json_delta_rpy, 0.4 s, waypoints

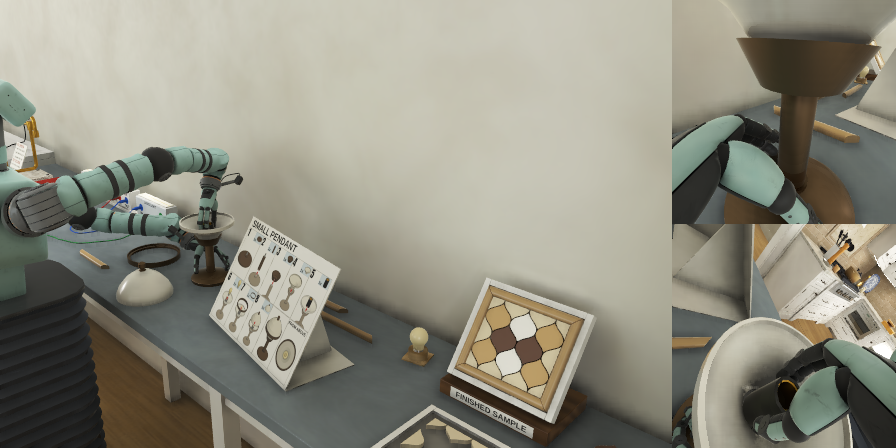R 541 -179 173, 0 0 -100, -84 -54 0, 41, tips 13 13 105, 17 66 105, 4 67 105. L 537 -177 33, -33 -69 -64, -86 50 -8, 81, tips 11 7 102, 18 -89 104, 1 -85 106. Base. Camera -429 -1727 845, 65 67 -35, 72 -70 0

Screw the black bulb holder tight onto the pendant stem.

{"right": {"position": {"x": -1.5, "y": 0.9, "z": 0.9}, "rotation": {"roll": -0.2, "pitch": 0.0, "yaw": 23.3}, "thumb": {"thumb_x": -0.3, "thumb_y": -0.3, "thumb_z": -0.1}, "index": {"index_x": 0.5, "index_y": -0.1, "index_z": -0.2}, "middle": {"middle_x": -0.2, "middle_y": 0.0, "middle_z": -0.1}}, "left": {"position": {"x": -3.3, "y": 3.5, "z": -8.0}, "rotation": {"roll": 0.0, "pitch": 0.0, "yaw": 0.1}, "thumb": {"thumb_x": 2.0, "thumb_y": 3.0, "thumb_z": 1.3}, "index": {"index_x": -0.1, "index_y": -0.1, "index_z": 0.3}, "middle": {"middle_x": 1.4, "middle_y": 0.5, "middle_z": -0.2}}, "base": {"forward": 0.0, "left": 0.2, "turn_left": 0.0}}
